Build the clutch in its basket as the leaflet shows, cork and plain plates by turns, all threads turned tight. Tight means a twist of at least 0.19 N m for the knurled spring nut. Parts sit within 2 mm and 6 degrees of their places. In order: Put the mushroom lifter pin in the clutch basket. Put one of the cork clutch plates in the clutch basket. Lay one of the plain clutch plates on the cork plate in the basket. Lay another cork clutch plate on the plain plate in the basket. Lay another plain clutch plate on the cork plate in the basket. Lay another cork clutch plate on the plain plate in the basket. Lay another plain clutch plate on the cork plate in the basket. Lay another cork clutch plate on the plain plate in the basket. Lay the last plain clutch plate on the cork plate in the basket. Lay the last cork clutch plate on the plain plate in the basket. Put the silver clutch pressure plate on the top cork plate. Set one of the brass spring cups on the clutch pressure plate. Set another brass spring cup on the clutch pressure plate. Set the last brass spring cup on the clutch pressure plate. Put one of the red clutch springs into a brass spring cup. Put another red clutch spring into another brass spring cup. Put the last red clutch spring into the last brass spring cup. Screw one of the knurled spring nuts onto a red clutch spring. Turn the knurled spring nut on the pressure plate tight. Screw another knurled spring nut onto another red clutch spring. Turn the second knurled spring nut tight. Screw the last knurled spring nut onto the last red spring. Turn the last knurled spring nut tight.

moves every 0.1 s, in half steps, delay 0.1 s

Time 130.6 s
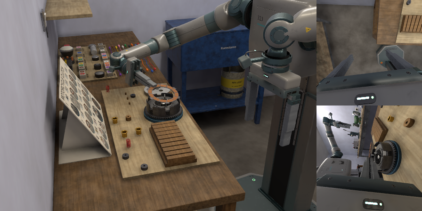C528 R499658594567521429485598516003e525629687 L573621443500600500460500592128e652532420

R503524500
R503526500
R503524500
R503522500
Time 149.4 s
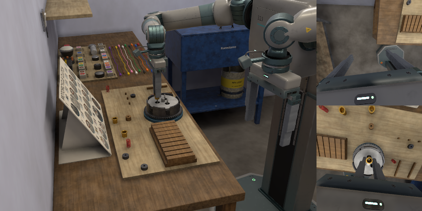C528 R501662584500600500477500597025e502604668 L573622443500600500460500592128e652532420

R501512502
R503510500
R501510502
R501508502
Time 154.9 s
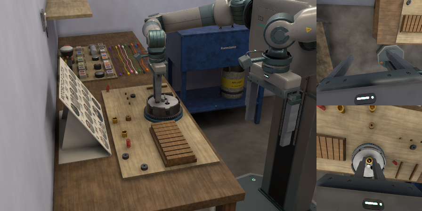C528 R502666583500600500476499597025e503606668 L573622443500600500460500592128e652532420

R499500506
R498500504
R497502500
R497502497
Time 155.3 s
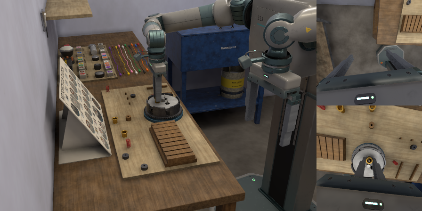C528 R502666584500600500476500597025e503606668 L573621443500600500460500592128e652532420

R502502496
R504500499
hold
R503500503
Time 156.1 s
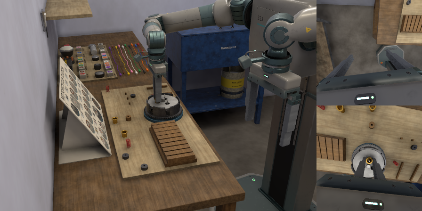C528 R502667583500600500476500597025e503606668 L573622443500600500460500592128e652532420

hold
R501500502
R501502502
R501508502
R501510502
R501512502
R501508502
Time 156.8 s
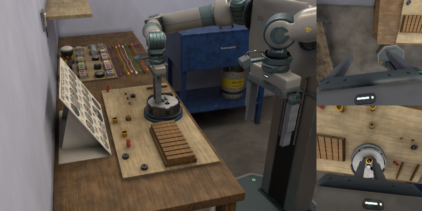C528 R502669583500600500476500597025e503607668 L573622443500600500460500592128e652532420

hold
hold
hold
R501498502499500498510
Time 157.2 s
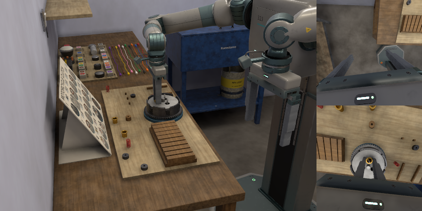C528 R502669583500600500476500597025e503608668 L573622443500600500460500592128e652532420

R501498502499500498505
hold
R501490502
R501478502
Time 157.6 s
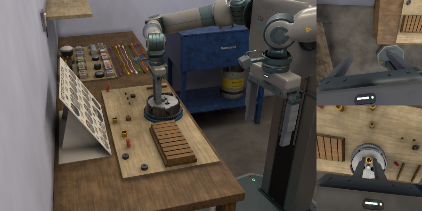C528 R502669583501600500476500597030e503607668 L573622443500600500460500592128e652532420

R490458498501504502500
R477442493500510500500
R446448482500520500500
R416468473500532500513
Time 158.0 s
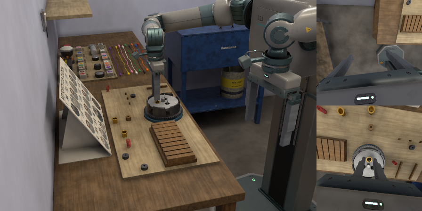C528 R498662582500600500481500598030e502604667 L573621443500600500460500592128e652532420

R394488465500542500500
R382498462500546500500
R379500462501546502500
R378500460500546503500
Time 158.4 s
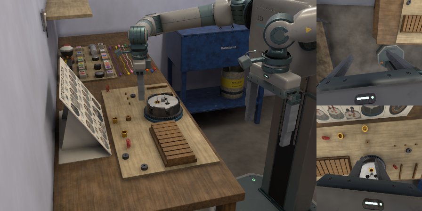C528 R480661576501600500505500600043e498603658 L573622442500600500460500592128e652532420

R380512461500546503500
R384530463500546503500
R405554469500538503500
R430572477500528503500
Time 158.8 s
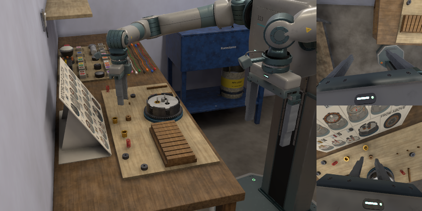C528 R461664570501600500530500596043e496604647 L573622442500600500460500592128e652532420

R459572487500516503500
R481560495
R493536501
hold
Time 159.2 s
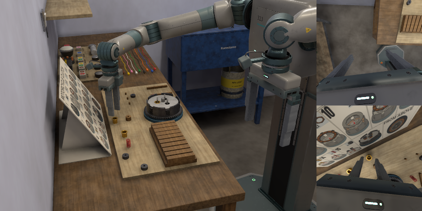C528 R455675568501600500536500593043e496609643 L573622442500600500460500592128e652532420

R501506502
hold
hold
hold
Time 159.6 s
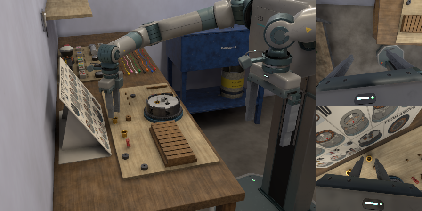C528 R455676568500600500536500593043e496609643 L573622442500600500460500592128e652532420

R501508502
R503520500
R503530500
R500532500
R501522502
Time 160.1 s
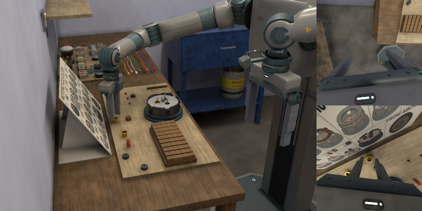C528 R455680568500600500536500593043e497611643 L573622442500600500460500592128e652532420

hold
hold
R501498502
R501498502500500500460
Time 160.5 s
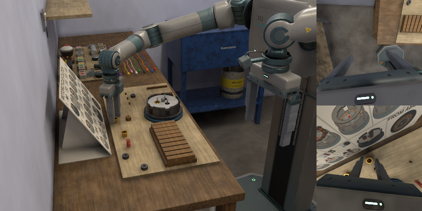C528 R456681568500600500536500593043e497612643 L573622442500600500460500592128e652532420

R501498502500500500460
R501498502500500500468
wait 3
R501486502
R501472502
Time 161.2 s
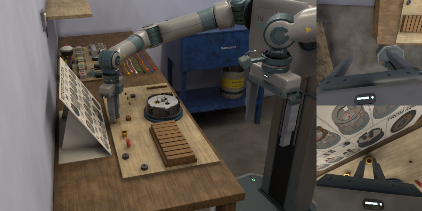C528 R456681568500600500536500593025e497612642 L573622442500600500460500592128e652532420

R501444502e491468502
R504420502
R518396506
R539388510
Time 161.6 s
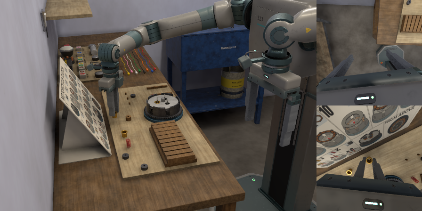C528 R456670568500600500536500593025e495606644 L573622442500600500460500592128e652532420

R569402518
R597428524
R619460529
R628480530
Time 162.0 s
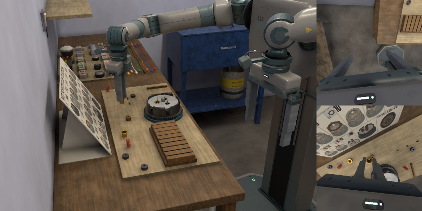C528 R469657571499600500536500593025e496601651 L573622442500600500460500592128e652532420

R633494531
R636498531
R636500531
R635500532
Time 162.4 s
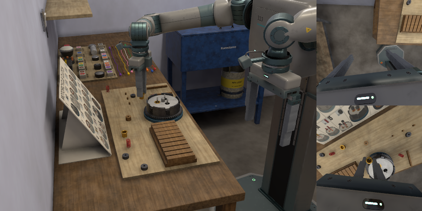C528 R490656575499600500536501593025e499603659 L573622442500600500460500592128e652532420

R628502530
R612502527
R583508520
R554514513
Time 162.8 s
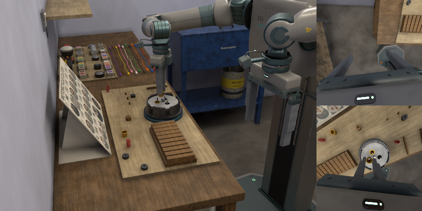C528 R509656580499600500536500593025e500605662 L573621443500600500460500592128e652532420

R528512506
hold
hold
hold
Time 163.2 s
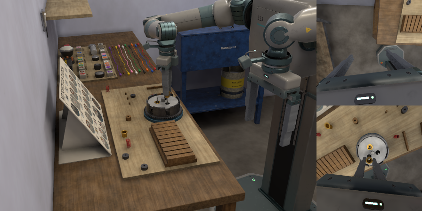C528 R512658580500600500536500593025e501607663 L573622442500600500460500592128e652532420

R503500503
hold
R501502502
R500504500
R500506500
R501508502
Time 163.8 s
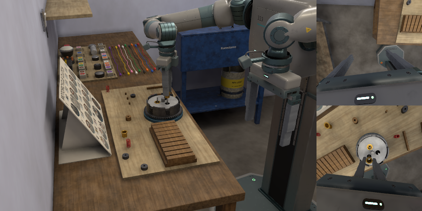C528 R512659580500600500536500593025e501607663 L573622442500600500460500592128e652532420

R501510502e501500502
R501510502
R501510502498500501500
R501510502
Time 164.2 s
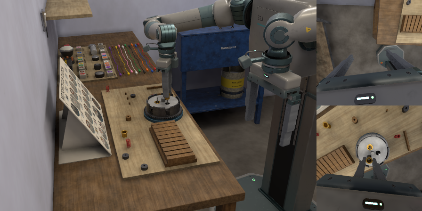C528 R512661580500600500536500593025e501607663 L573621442500600500460500592128e652532420

R501512502
R501512502
R501512502
R501512502
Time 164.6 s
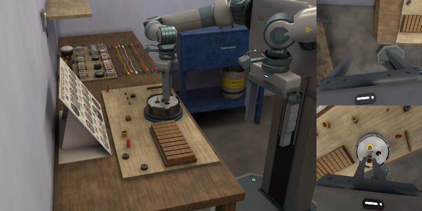C528 R512663580500600500536500593025e502608663 L573622443500600500460500592128e652532420

R501512502
R501512502
R501510502
R501508502
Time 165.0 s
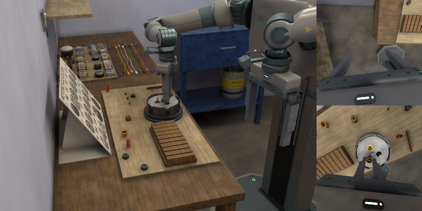C528 R512665580500600500536500593025e502610664 L573622442500600500460500592128e652532420

R501506502
R501504502
R501504502
R501504502
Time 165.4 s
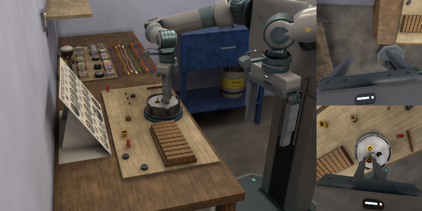C528 R512666580500600500536500593025e502610664 L573622442500600500460500592128e652532420

R501504502
R501504502
R501506502
R501510502
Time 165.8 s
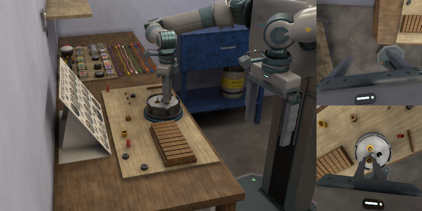C528 R512667580500600500536500593025e503611664 L573622442500600500460500592128e652532420

R501512502
R501512502
R501510502
hold
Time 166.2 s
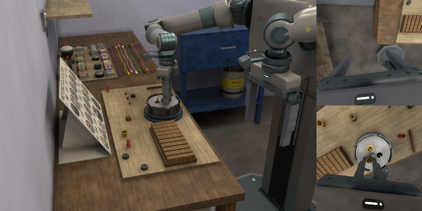C528 R512669580500600500536500593025e503612664 L573622442500600500460500592128e652532420

hold
hold
hold
R501498502500500500510
R501498502500500500506
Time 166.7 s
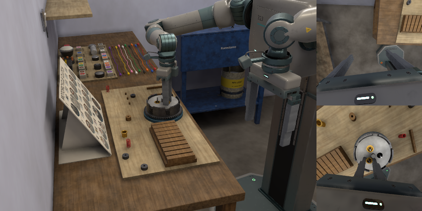C528 R512670580500600500536500593030e503612664 L573622442500600500460500592128e652532420

hold
hold
R501494502
R501482502
R497464497
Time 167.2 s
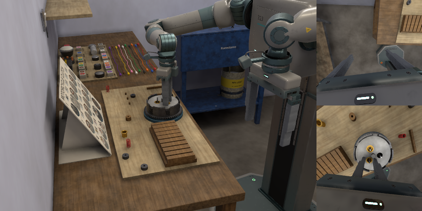C528 R512669580500600500536500593031e503612664 L573622442500600500460500592128e652532420

R490444490
R469444471
R441460447
R419482426
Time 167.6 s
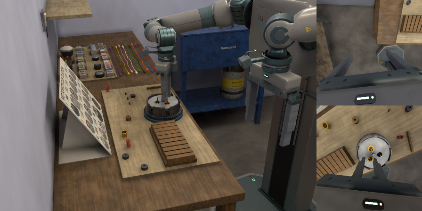C528 R509662577500600500536500593031e500608660 L573621443500600500460500592128e652532420

R408494415e473490416
R404498411500500500513e474486411
R402498412e477488408
R402498412e481490407
